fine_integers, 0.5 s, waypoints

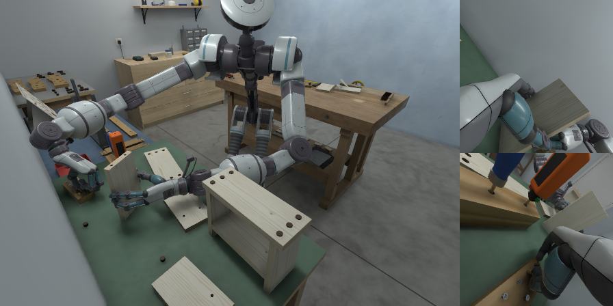R 851 -454 28, 27 4 -96, -12 99 1, 6, tips 24 39 133, 26 77 135, 8 54 93. L 857 -235 120, -1 -100 2, -100 1 -1, 106, tips 22 2 154, 29 -125 155, 5 -124 155. Base. Camera 1363 277 646, -81 -24 -53, -28 96 0
85098,-45368,2778,-1682,28615,352,586,2412,3924,13333,2634,7693,13505,840,5407,9330,85698,-23499,12004,11872,-12042,12157,10646,2207,237,15385,2930,-12516,15493,539,-12383,15512,0,0,0

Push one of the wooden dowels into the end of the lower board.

85129,-45323,2314,-1689,28612,297,821,2423,3932,13337,2538,8163,13800,875,5421,9314,85750,-23520,12001,11870,-12038,12157,9194,2424,-4160,15285,2897,-10014,15891,608,-10691,15541,8,15,-1
